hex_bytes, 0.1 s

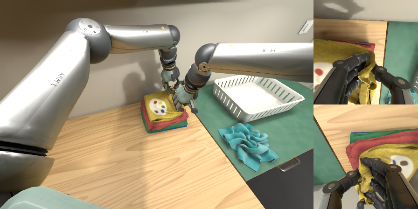R 117 471 461, -11 95 29, -96 -3 -27, 4, tips 0 -14 144, 23 2 145, 0 8 148, -23 3 145. L 83 469 584, 17 98 11, 94 -19 27, 4, tips 0 16 144, 23 0 146, 0 -5 147, -23 1 145. Base. Head 16 45. Camera 611, 0 71 70, 100 0 0

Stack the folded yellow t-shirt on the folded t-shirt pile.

8087D8837800800800FFF80080080080080080080080080080080080080680D842800800800FFF800800800800800800800800800800800800800800800800800
